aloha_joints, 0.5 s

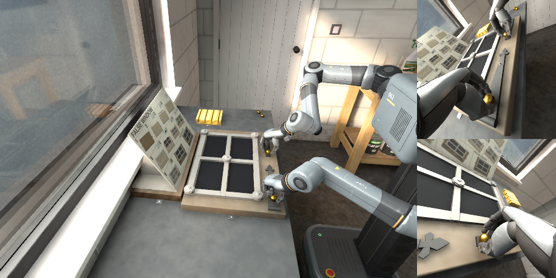R joints 77 46 -92 115 46 -91 125, 551 -63 30, 1 -1 -100, 84 -55 1, 21, tips 17 28 123, 25 65 125, 6 65 124, -13 42 57. L joints 23 67 -30 116 74 -56 -8, 550 222 29, 1 -1 -100, -66 75 -1, 22, tips 17 -27 123, 25 -65 124, 6 -64 125, -13 -42 56. Torso joints 672. Base. Camera 703 862 718, 12 -81 -57, -99 -13 -1
[0.398, 1.169, -0.519, 2.025, 1.291, -0.970, -0.137, 0.22, 0.017, -0.027, 0.123, 0.025, -0.065, 0.124, 0.006, -0.064, 0.125, -0.013, -0.042, 0.056, 1.351, 0.797, -1.598, 2.004, 0.802, -1.597, 2.181, 0.22, 0.017, 0.028, 0.123, 0.025, 0.065, 0.125, 0.006, 0.065, 0.124, -0.013, 0.042, 0.057, 0.672, 0.000, 0.000, 0.000]

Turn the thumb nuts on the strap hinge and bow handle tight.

[0.324, 0.950, -0.601, 2.154, 0.395, -1.375, 1.075, 0.28, 0.017, -0.025, 0.123, 0.025, -0.069, 0.124, 0.006, -0.069, 0.125, -0.013, -0.041, 0.062, 1.379, 1.104, -1.727, 2.111, 0.647, -0.801, 1.353, 0.28, 0.017, 0.025, 0.123, 0.025, 0.069, 0.125, 0.006, 0.068, 0.124, -0.013, 0.041, 0.061, 0.670, 0.000, 0.000, 0.000]
